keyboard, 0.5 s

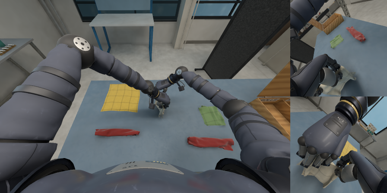R 109 574 428, -1 100 0, -100 -1 -4, 0, tips 17 43 122, 22 57 125, 4 57 124, -13 53 122, -28 55 109. L 115 573 323, 0 100 0, -100 0 -5, 0, tips 16 -43 122, 21 -58 125, 4 -58 124, -13 -54 122, -27 -56 110. Base. Head 0 54. Camera 715, 0 81 58, 100 0 0

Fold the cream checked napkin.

R> a25 r33 s21 e1 L> a26 r34 s21 e1 x1
